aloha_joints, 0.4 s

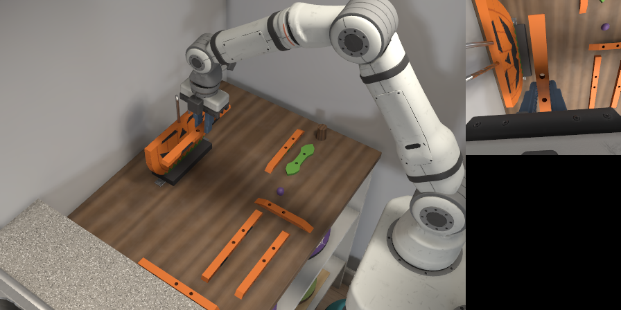R joints 1 30 94 0 52 -85, 638 -15 226, 8 -1 -100, -99 11 -8, 19. Torso joints 506. Base. Camera 106 820 1168, 32 -60 -73, -88 -48 0
[0.025, 0.525, 1.636, -0.005, 0.905, -1.485, 0.17, 0.506, 0.000, 0.000, 0.000]

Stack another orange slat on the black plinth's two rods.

[0.096, 0.655, 1.280, 0.000, 1.109, -1.559, 0.08, 0.506, 0.000, 0.000, 0.000]
